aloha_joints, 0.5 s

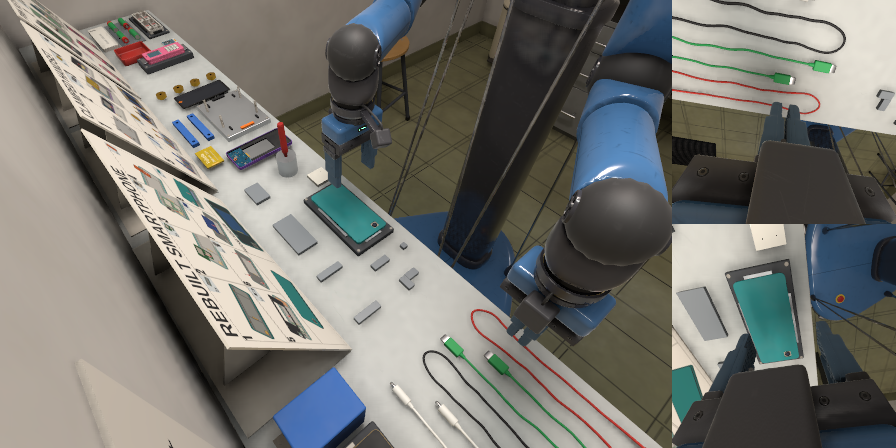R joints -31 -7 108 0 -100 121, 346 -57 103, 1 0 -100, -100 0 -1, 70. L joints 21 -5 108 0 -103 -21, 380 331 118, 0 0 -100, 0 -100 0, 7. Torso joints 786. Base. Camera 693 349 605, -38 -50 -78, -78 63 -2
[0.368, -0.089, 1.888, 0.000, -1.800, -0.368, 0.07, -0.539, -0.129, 1.881, -0.002, -1.744, 2.114, 0.75, 0.786, 0.000, 0.000, 0.000]

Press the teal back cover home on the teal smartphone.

[0.368, -0.090, 1.888, 0.000, -1.799, -0.367, 0.09, -0.530, -0.185, 2.057, -0.002, -1.868, 2.104, 0.75, 0.786, 0.000, 0.000, 0.000]
